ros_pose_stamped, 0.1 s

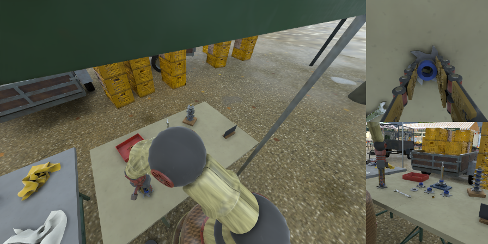R 339 329 29, 0 1 -100, 32 95 0, 32. Base. Camera 53 175 859, 68 -18 -71, -25 -97 0
pose: {position: {x: 0.3386, y: 0.3291, z: 0.0285}, orientation: {x: -0.162, y: -0.987, z: -0.002, w: 0.000}}
gripper: {position: 0.0320}
base: {forward: 0.0000, left: 0.0000, turn_left: 0.000}

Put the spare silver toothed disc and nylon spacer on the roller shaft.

pose: {position: {x: 0.3387, y: 0.3297, z: 0.0460}, orientation: {x: -0.160, y: -0.987, z: -0.002, w: -0.001}}
gripper: {position: 0.0014}
base: {forward: 0.0001, left: 0.0000, turn_left: 0.000}
